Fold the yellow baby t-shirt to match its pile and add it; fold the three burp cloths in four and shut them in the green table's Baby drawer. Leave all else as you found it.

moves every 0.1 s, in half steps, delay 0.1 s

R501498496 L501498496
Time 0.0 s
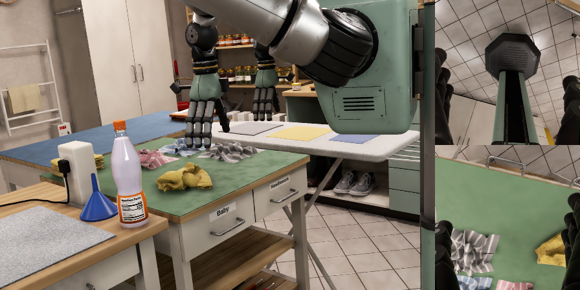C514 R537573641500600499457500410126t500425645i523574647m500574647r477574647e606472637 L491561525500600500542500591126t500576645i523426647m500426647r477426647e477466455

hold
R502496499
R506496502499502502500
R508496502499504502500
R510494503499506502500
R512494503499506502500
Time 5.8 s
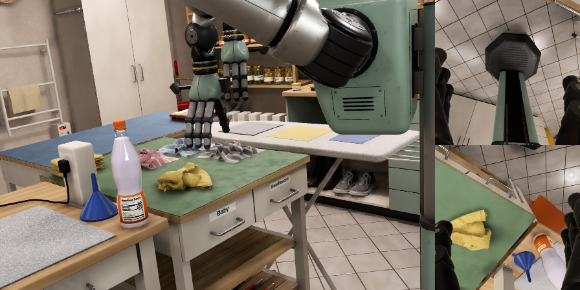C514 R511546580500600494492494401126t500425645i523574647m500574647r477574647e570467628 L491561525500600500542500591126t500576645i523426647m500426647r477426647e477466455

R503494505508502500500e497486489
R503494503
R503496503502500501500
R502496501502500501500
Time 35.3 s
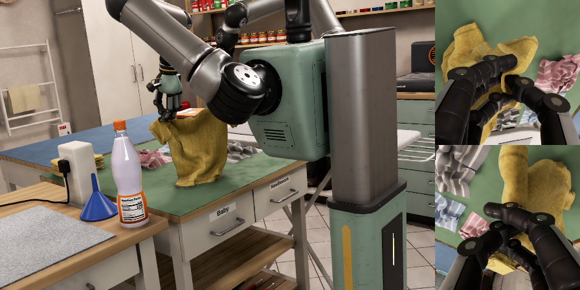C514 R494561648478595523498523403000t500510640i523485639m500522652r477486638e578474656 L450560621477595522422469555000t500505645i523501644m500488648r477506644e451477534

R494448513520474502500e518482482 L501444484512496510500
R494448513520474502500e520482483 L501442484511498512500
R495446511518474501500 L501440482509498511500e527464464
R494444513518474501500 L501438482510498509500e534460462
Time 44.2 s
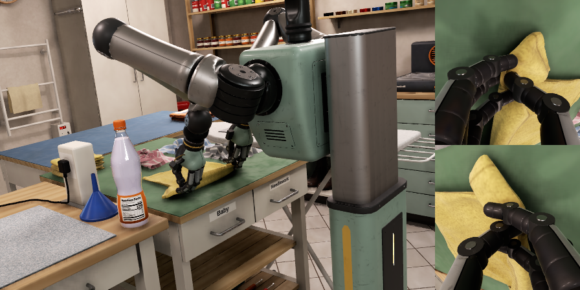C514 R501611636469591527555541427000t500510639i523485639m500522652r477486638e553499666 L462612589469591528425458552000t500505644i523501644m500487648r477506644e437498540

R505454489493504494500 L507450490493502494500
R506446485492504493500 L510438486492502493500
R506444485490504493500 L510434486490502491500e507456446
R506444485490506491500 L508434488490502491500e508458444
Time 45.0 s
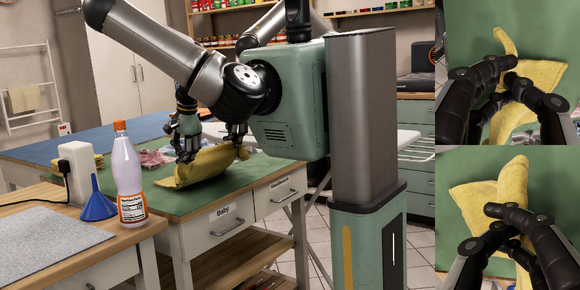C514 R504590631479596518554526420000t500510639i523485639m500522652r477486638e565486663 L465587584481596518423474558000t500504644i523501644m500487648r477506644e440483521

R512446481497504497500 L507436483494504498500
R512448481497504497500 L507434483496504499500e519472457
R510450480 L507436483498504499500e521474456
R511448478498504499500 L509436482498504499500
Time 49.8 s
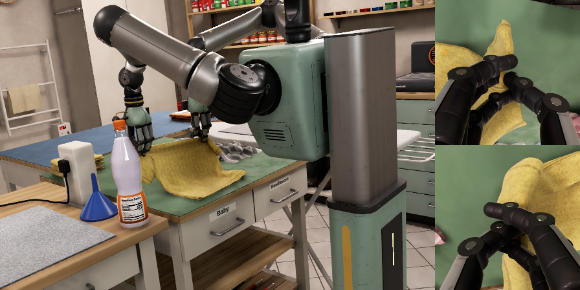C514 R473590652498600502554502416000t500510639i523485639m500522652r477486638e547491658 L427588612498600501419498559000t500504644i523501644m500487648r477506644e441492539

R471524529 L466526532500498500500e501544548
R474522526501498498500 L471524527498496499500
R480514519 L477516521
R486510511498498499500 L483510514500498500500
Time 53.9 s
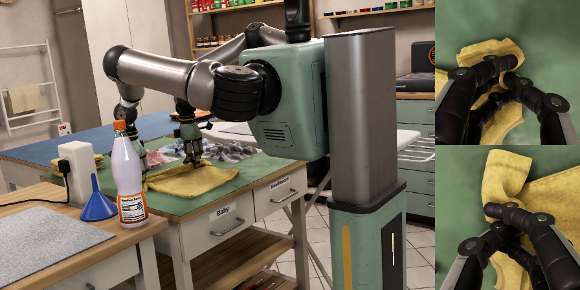C514 R464615658500600501556500417000t500510639i523485639m500522652r477486638e533510658 L418616621500600500418500557000t500504644i523501644m500487648r477506644e438515554

R487490515 L484488512
R484490518 L481488515502500501500e510520522
R484492518 L481492515e512524524
R484496518498500501500e483524495 L481496515e518522530
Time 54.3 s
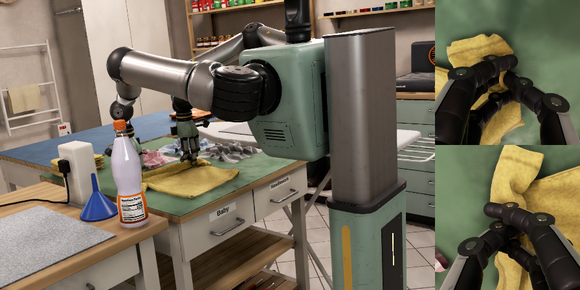C514 R461613662500600501556500417000t500510639i523485639m500522652r477486638e532510657 L414614624500600500418500557000t500504644i523501644m500487648r477506644e440517557

R486500519e483526495 L485498515500500500500
R489502518500500500500e482522491 L488500513
R490502512e481518488 L491500510
R492502506e484514489 L492500506
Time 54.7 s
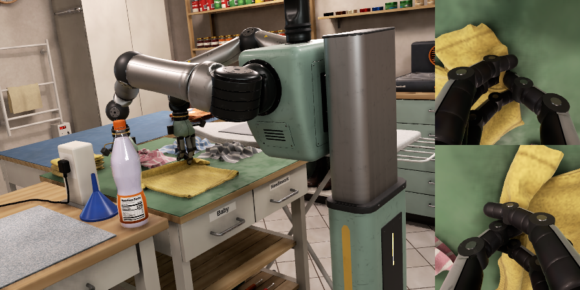C514 R457613667500600499556500417000t500510639i523485639m500522652r477486638e528514655 L410614628500600500418500557000t500504644i523501644m500487648r477506644e444521563

Re488506490
hold
R502498499
hold
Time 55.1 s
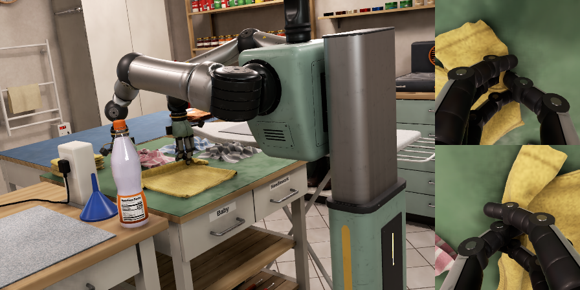C514 R456613667500600500556500417000t500511639i523485639m500523652r477486638e527514654 L409615629500600500418500557000t500504644i523501644m500487648r477506644e444521564

hold
Rt500512490i500503501m500466486r500502501 Lt500492495i500498500m500512495r500499500
Rt500497499i500517506m500481492r500516506 Lt500503499i500489502m500503497r500488502
Rt500475505i500531507m500500495r500533508 Lt500517501i500480503m500493498r500475503
Rt500465506i500534506m500508496r500537507 Lt500522501i500480502m500488498r500472502
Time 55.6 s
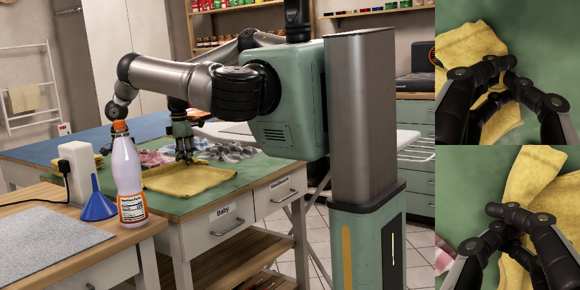C514 R456614667500600500556500417000t500508639i523493642m500521652r477493642e527514654 L409615629500600500418500557000t500505643i523497645m500487647r477500645e444521564

Rt500464506m500509495 Lt500521501i500482501m500486499
Rt500462506i500494499m500487496r500492499 Lt500513500m500492500
Rt500470504i500479496m500475494r500477495 Lt500506500
Rt500468500i500499501m500493500r500497500
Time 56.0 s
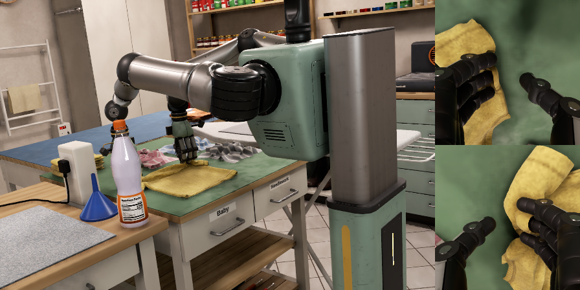C514 R456613667500600500556500417036t500472648i523518646m500525647r477520647e527514654 L409615629500600500418500557032t500525645i523478646m500475646r477477646e444521564

Rt500509498i500514502m500507501r500514501
Rt500517496i500521502m500519502r500526502
Rt500519496i500516501m500519501r500525500
Rm500515500r500520499
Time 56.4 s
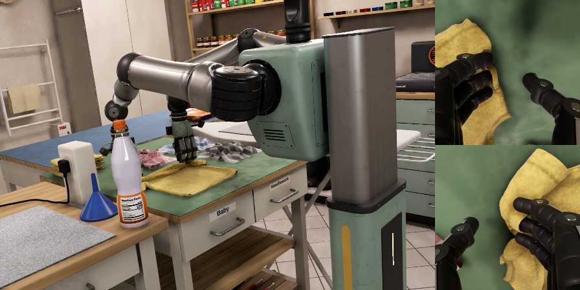C514 R456613667500600500556500417042t500461648i523519647m500521647r477519646e527514654 L409615629500600500418500557035t500527645i523476646m500474646r477475646e444521564

Ri500505500m500508499r500514499
Rm500498500r500505500
Rm500494500r500494501
Rr500491501
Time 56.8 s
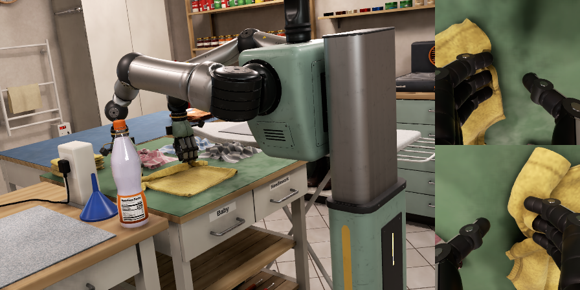C514 R456613667500600500556500417046t500470645i523527647m500534646r477538645e527514654 L409615629500600500418500557035t500527645i523476646m500474646r477475646e444521564

Rm500495500r500490501
Rr500495500
Rm500499500r500498500
hold
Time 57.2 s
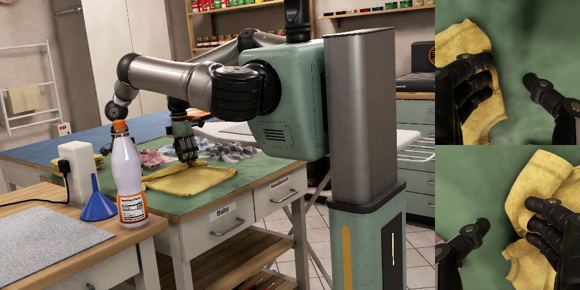C514 R456613667500600500556500417040t500471645i523528647m500528647r477528646e527514654 L409615629500600500418500557035t500527645i523476646m500474646r477475646e444521564

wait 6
R502492499 L503492497
R502478499 L501476498
R502462499 L501458498
R502450499500502500500 L503444497
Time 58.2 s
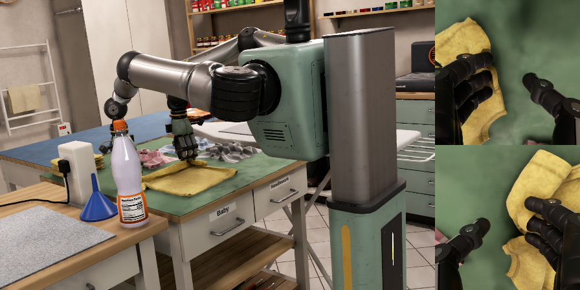C514 R456610667500600500556500417040t500471645i523528647m500528647r477528646e528513654 L409611629500600500418500557035t500527645i523475646m500474646r477475646e444520564

R504446499500508500500 L506440495
R508448500500518500500 L507444492500498500500
R512452503500526500500 L511450491500496500500
R517456505500528500500 L516454488500496500500
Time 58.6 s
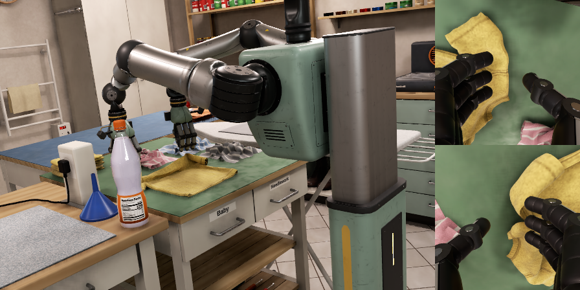C514 R457599668500600500548500412040t500471645i523528647m500528647r477528646e529507654 L410599628500600501417500556035t500527645i523475646m500474646r477475646e445513562

R523460507500528500500 L521460483498496499500
R525466507500526500500 L524466482498496499500
R524472505500522500500 L521474483500496500500
R520480504500516500500 L517484484
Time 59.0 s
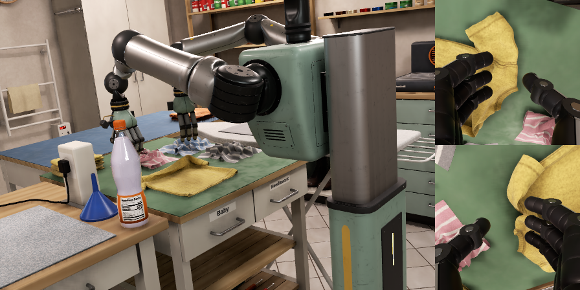C514 R462591670499600500527500404040t500471645i523528647m500528647r477528646e535503657 L414590625500600500416500554035t500527645i523475646m500474646r477475646e444505557

R514488502500510500500 L514490489
hold
L503498497
hold
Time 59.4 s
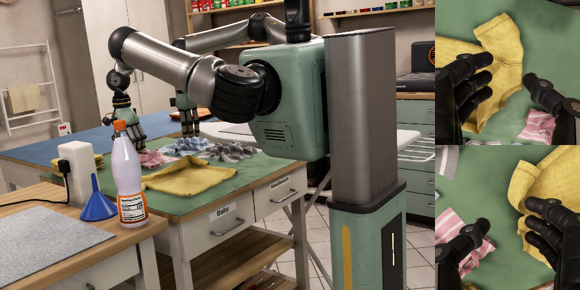C514 R464589670499600500523500403040t500471645i523528647m500528647r477528646e537502657 L416589624500600500415500553035t500527645i523475646m500474646r477475646e443504555

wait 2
L502498499
hold
R504498499
hold
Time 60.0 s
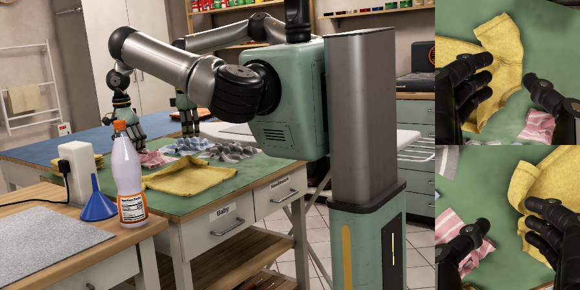C514 R464589670500600500523500403040t500471645i523528647m500528647r477528646e537502657 L416589624500600500415500553035t500527645i523475646m500474646r477475646e443504555

hold
hold
R515500484502496501500 L506500508501500502500
R528500469503492503500 L511500520503502503500
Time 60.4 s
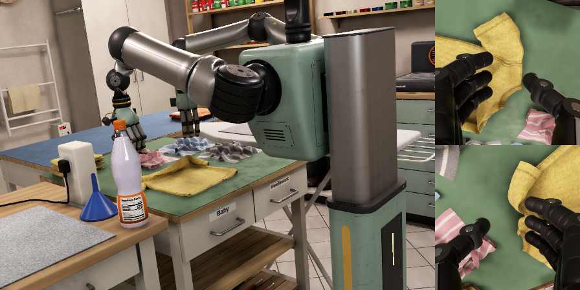C514 R465590669500600501524501403040t500471645i523528647m500528647r477528646e539502658 L416589625499600500415499553035t500527645i523475646m500474646r477475646e444504556

R538502455505488504500 L518502530505504506500
R543504444507484504500 L522504538506506508500
R541508437507482506500 L522508540508506509500
R537510438507482506500e528492512 L520512539508506509500
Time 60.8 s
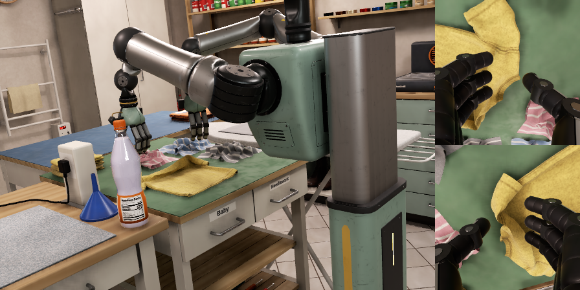C514 R473591658495600505535507406040t500471645i523528647m500528647r477528646e548500664 L419591633495600505418493556035t500527645i523475646m500474646r477475646e446506559

R530512440507484504500e515492504 L519514537506506508500
R523514442507484504500e506498502 L520514537508506509500
R518518445505482506500e500502500 L519516537508504507500
R512518445507482506500e492502498 L521518535508506507500
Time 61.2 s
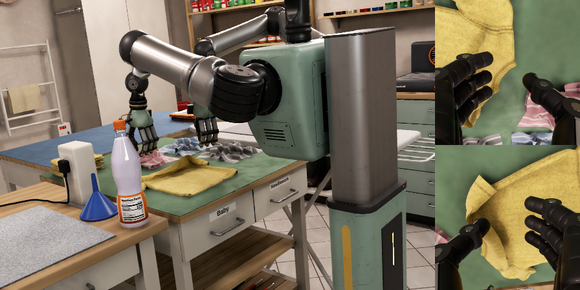C514 R478594646490599510546513412040t500471645i523528647m500528647r477528646e551498664 L423594642489599510421485559035t500527645i523475646m500474646r477475646e449508564

R504518443509480505500 L520518537508506509500
R497522439511478505500 L522522538507506510500
R490528435513476506500 L522528538507506510500
R483532435513476506500 L521532535507506510500
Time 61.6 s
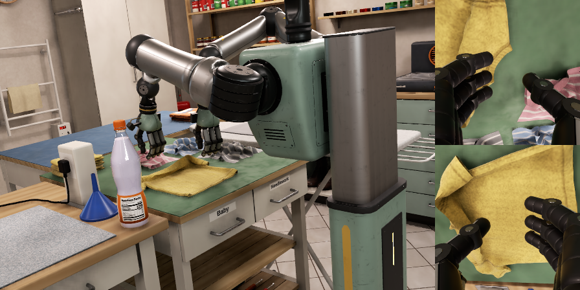C514 R478599635485598515557521421040t500471645i523528647m500528647r477528646e547498662 L427599650484598515424478562035t500527645i523475646m500474646r477475646e451510567

R485534444513478506500 L517534526507506510500
R490538455513480506500 L513540514508504509500
R496544472509486505500 L508542507507504506500
R501544484 L507544498
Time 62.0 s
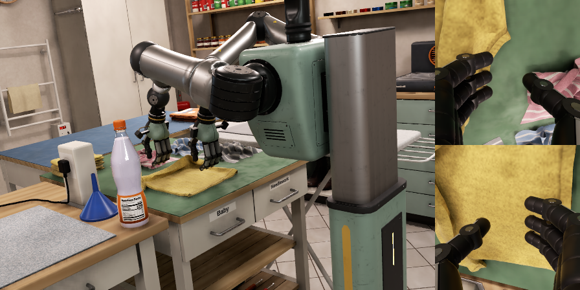C514 R475608624478595521568531434040t500471645i523528647m500528647r477528646e534503655 L430609656477595521429469563035t500527645i523475646m500474646r477475646e452516570

R500538492 L506538495500500500500
R501530496e490518499 L504530495
R502514499 L503514497
hold
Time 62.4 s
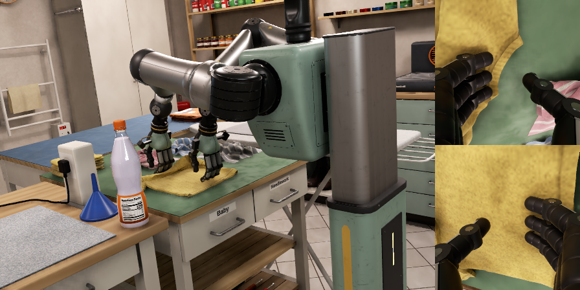C514 R475615623477595521568531434040t500471645i523528647m500528647r477528646e531506655 L430615656477595520429469563035t500527645i523475646m500474646r477475646e452520571

hold
hold
R501500498
hold
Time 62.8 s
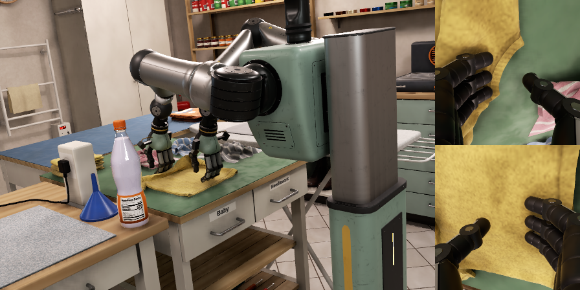C514 R475615623477595521568531434040t500471645i523528647m500528647r477528646e531506655 L431615656477595521429469563035t500527645i523475646m500474646r477475646e451520571

R501500498
hold
R501500498
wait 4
R501500498 L501500498
L501502498
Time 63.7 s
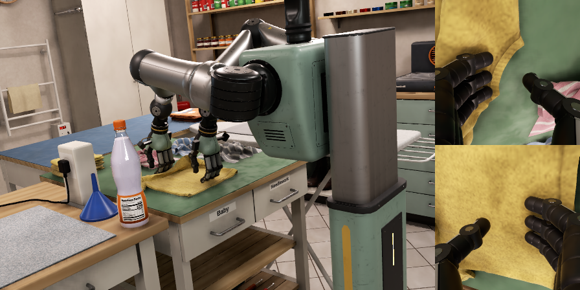C514 R475615623477595521568531434040t500471645i523528647m500528647r477528646e531507655 L430615656477595521429469563035t500527645i523475646m500474646r477475646e452520571

R501502498 L503502497
L503502497
R502502499 L501502498
L501502498i500499501
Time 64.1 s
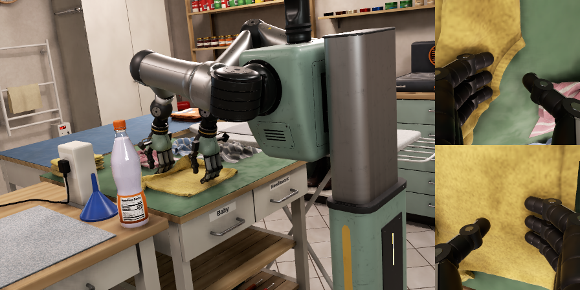C514 R475616623477595521568531434040t500471645i523528647m500528647r477528646e531507655 L431616656477595521429469563035t500527645i523476646m500475646r477475646e452521571

R501502498 Li500498501
R500502500
hold
hold
Ri500501500 Li500497501
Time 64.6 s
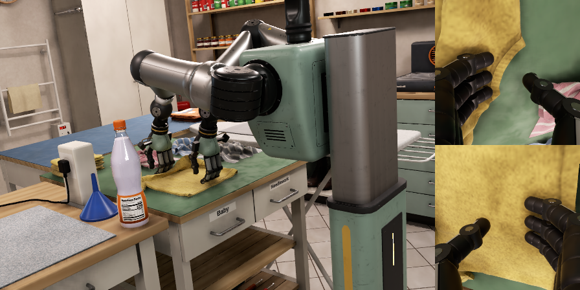C514 R475616623477595521568531434040t500471645i523527646m500528647r477528646e531507655 L431616655477595521429469563035t500527645i523476646m500475646r477475646e452521571

R503500497 L500504500500498500500r500499501
R506500495 L498502501500496500500m500501501
R506502493m500501500 L498502501502496501500i500497502
R509502492 L495504503502494501500
R509500490i500502501r500501501 L494502505500494500500i500497502
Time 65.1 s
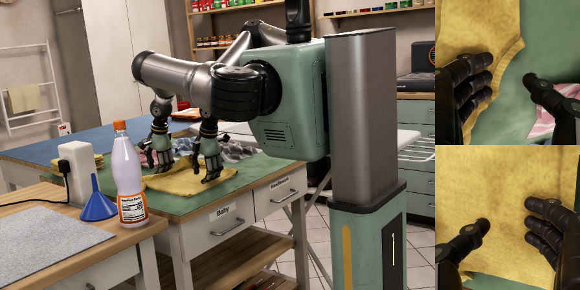C514 R476617622477595521568531434039t500471645i523527646m500527646r477527646e531507655 L430616656477595520427469561034t500527645i523476646m500475647r477475647e453522572

R509500492 L494502505500494500500
R509502492m500502501r500502501 L494502505502494501500
R509502492 L494502505502492501500
R509500490i500503501m500503501 L494502505500492500500m500500499
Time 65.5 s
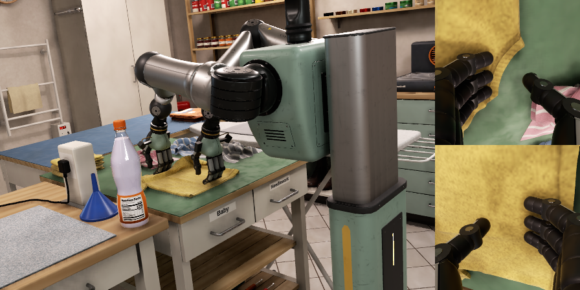C514 R478617621477595521568531434039t500471645i523526646m500527646r477527647e530507654 L429616657476595519424469558034t500527645i523475647m500475647r477474647e455523574

R509500490 L494502505500494500500i500497500
R509502490i500503501r500503501 L494502505502494501500r500501499
R509502490i500504501r500503500 L495502503502494501500i500497500m500499500
R509502492m500503500 L497502503500494500500
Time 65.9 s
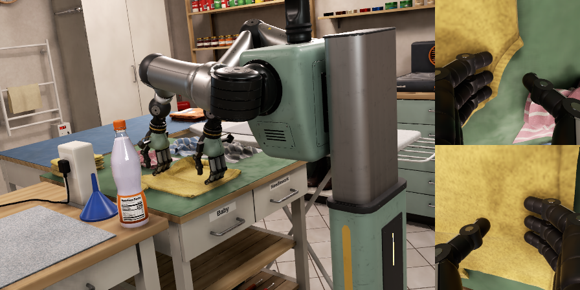C514 R479616619477595521568531434039t500471645i523527647m500527647r477527647e530507654 L427616658475595517422469554033t500527645i523475647m500476646r477475647e456524576

R509500492m500504500 L497502503500494500500
Rr500503501 L498502501502496501500
R504502495 L498500501502498501500i500498501
R504502495m500502501
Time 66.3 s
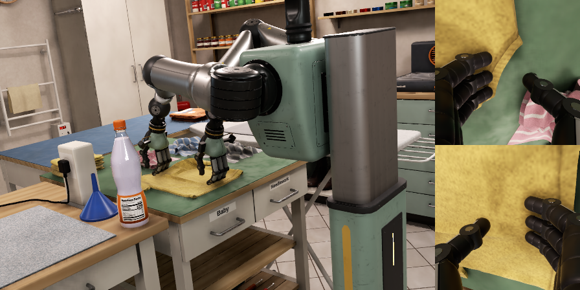C514 R480616618477595521568531434041t500471645i523528647m500529646r477528647e530507654 L426616659474595516419469551034t500527645i523474646m500475646r477476646e458525577

Ri500504500r500502500 L501502498
Li500499501
hold
hold
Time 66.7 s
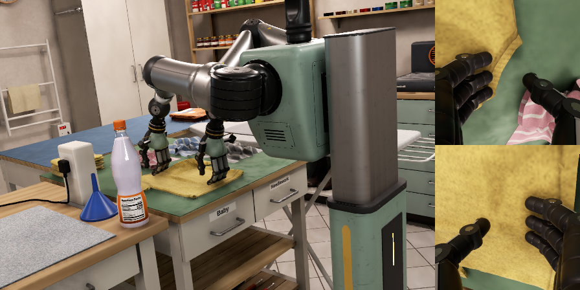C514 R481616618477595521568531434040t500471645i523529646m500528647r477528647e530507654 L426616659474595516419469550034t500527645i523475647m500475646r477476646e459526577

Li500499501
hold
R501502498
R501492498498500499500m500502501 L501490498
R501470498496502499500i500502501 L501470498503500497500
R502448501494506498500i500500501m500500499r500500501 L504448495504498493500
R503436503492514498500i500498500m500498499r500499500 L506434487503494488500i500501499
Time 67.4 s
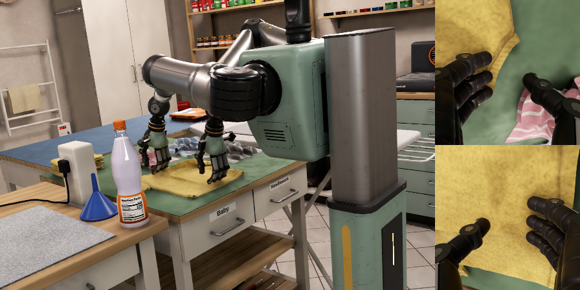C514 R481614618478596520568529433042t500471645i523531647m500530647r477530647e531505654 L426613660475595517419470550034t500527645i523474647m500475646r477476646e458524577

R510438515492520498500i500497499r500498500 L506434479501488488500
R518444539490526497500 L502442465499482489500
R526452562488530497500e568482538 L499450452496480491500
R534460578488530499500e580488542 L500456442496478491500
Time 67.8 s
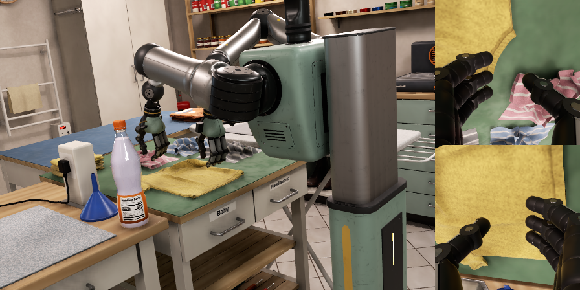C514 R483601622482597516558524422040t500471645i523528646m500528647r477529647e541499659 L427600655481597516413476542034t500527645i523475647m500475646r477476646e454516572

R536466585490532499500 L502460436497478489500e469468458
R532472584490532497500 L506466435497478489500e475464457
R523478578490530497500 L515474440496478491500e481468463
R515488565490528497500 L525482449496476491500e489472472
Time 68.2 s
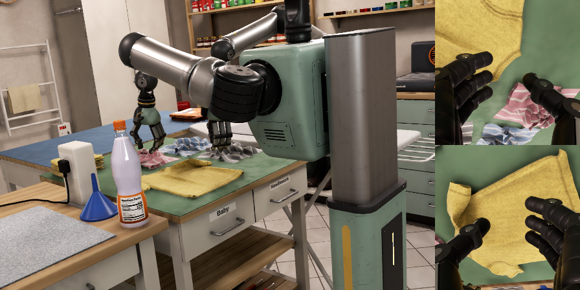C514 R490593643488599511536515408040t500471645i523528646m500528647r477528647e562498669 L428590641487598512405484526034t500527645i523475647m500475646r477476646e446505559

R503496553493526496500 L534490456496472491500e495476480
R497500547495524496500e499494498 L537492459496470493500e498480485
R494500544495524496500e494488492 L541492460496468493500e500478485
R492496541495522496500 L545492459498468493500e503476484
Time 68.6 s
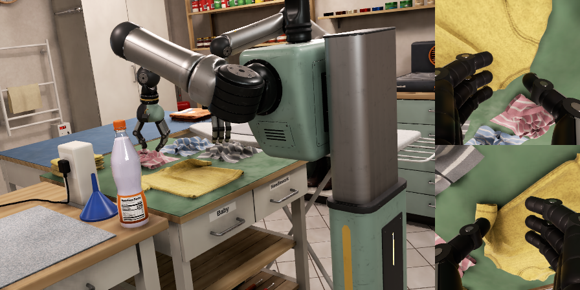C514 R491592655492599507517508402040t500471645i523528646m500528647r477528647e564497669 L436588632491599507401490505034t500527645i523475646m500475646r477476646e444500554

R490498541497522497500 L550494456498468493500e497482480
R486502542497522497500 L555494455496468493500e497484482
R484504541495522496500 L556496456496468493500e500482485
R482504541495522496500 L559496455498468493500e496490484
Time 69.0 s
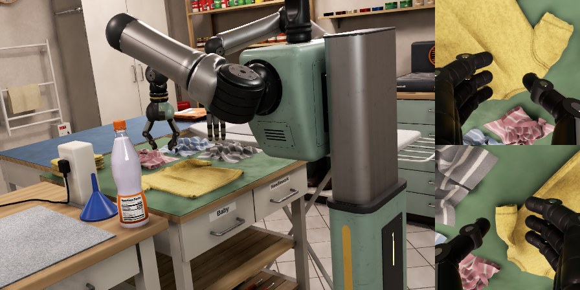C514 R488592665496600504500504400040t500471645i523528646m500528647r477528647e561499669 L447587623494600503402495480034t500527645i523475646m500475646r477476646e444495548

R479504536495522496500 L560496457498470493500e496494486
R477504529497520497500 L559498461497472495500e503486490
R479504523499516498500 L554498466497476495500e504488493
R485504516498512499500 L543498473497482495500
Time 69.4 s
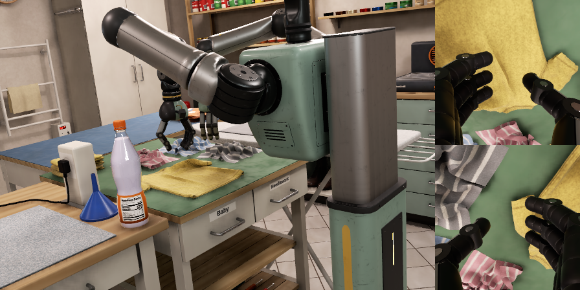C514 R483594672499600501485501401040t500471645i523528646m500528647r477528647e555501668 L460587615497600501409498459034t500527645i523475646m500475646r477476646e444492545

R490502512498508499500 L528498483499488496500
R494500505500504500500 L515498492499494498500
L503500497
hold
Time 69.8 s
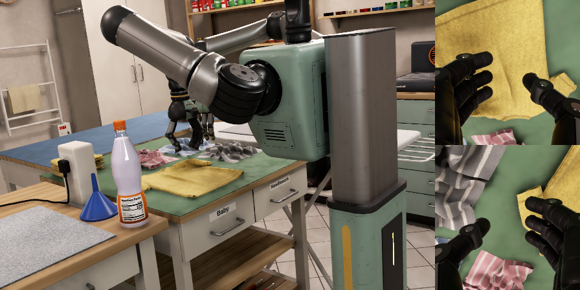C514 R481594675500600500480500402040t500471645i523528646m500528647r477528647e553502668 L465587612500600500412500452034t500527645i523475646m500475646r477476646e443492544

R503498497
Lt500502501i500497501m500498501r500496501
Lt500513504i500479504m500487503r500484503
Lt500530505i500453500m500470504r500458502
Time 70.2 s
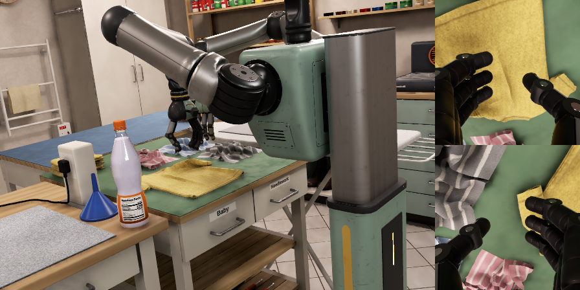C514 R481594675500600500480500402040t500471645i523528646m500528647r477528647e553502668 L465587612500600500412500452035t500527645i523475647m500475647r477475646e443492544

Lt500542501i500440491m500459501r500435489
Lt500539497i500448484m500463497r500440481
Li500470486r500467485
Lt500514496i500486491r500487491
